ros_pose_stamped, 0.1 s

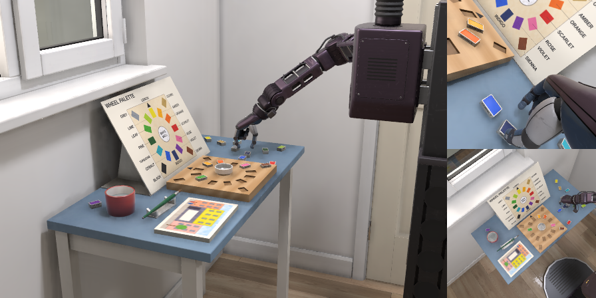R 519 -287 44, 0 0 -100, 96 29 0, 20, tips 12 16 104, 13 62 105, 5 37 62, -8 33 55, -18 33 50. Base. Camera -98 1393 623, 36 -88 -31, -92 -38 -1
pose: {position: {x: 0.5192, y: -0.2874, z: 0.0437}, orientation: {x: -0.595, y: -0.804, z: -0.002, w: 0.001}}
gripper: {position: 0.0204}
thumb: {thumb_x: 0.0124, thumb_y: 0.0163, thumb_z: 0.1042}
index: {index_x: 0.0129, index_y: 0.0620, index_z: 0.1051}
middle: {middle_x: 0.0050, middle_y: 0.0366, middle_z: 0.0622}
ring: {ring_x: -0.0082, ring_y: 0.0335, ring_z: 0.0553}
little: {little_x: -0.0183, little_y: 0.0328, little_z: 0.0499}
base: {forward: 0.0000, left: 0.0000, turn_left: 0.000}

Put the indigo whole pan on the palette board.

pose: {position: {x: 0.5158, y: -0.2996, z: 0.0412}, orientation: {x: -0.626, y: -0.780, z: -0.002, w: 0.001}}
thumb: {thumb_x: 0.0127, thumb_y: 0.0160, thumb_z: 0.1042}
index: {index_x: 0.0123, index_y: 0.0622, index_z: 0.1048}
middle: {middle_x: 0.0049, middle_y: 0.0367, middle_z: 0.0627}
ring: {ring_x: -0.0082, ring_y: 0.0336, ring_z: 0.0553}
little: {little_x: -0.0182, little_y: 0.0328, little_z: 0.0500}
base: {forward: 0.0000, left: 0.0001, turn_left: 0.000}
